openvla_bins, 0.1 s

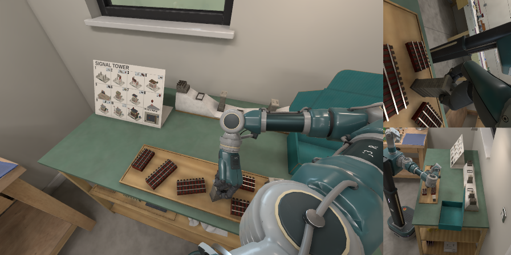R 93 196 509, -39 72 58, 30 69 -66, 21, tips 15 26 124, 23 62 125, 6 62 125, -10 41 57, -21 40 52. Base. Head -42 46. Camera 608, 0 -69 -72

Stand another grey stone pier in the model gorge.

128 128 128 128 128 128 17 128 128 128 128 128 128 128 128 128 128 128 128 128 128 128 128 128 128 128 128
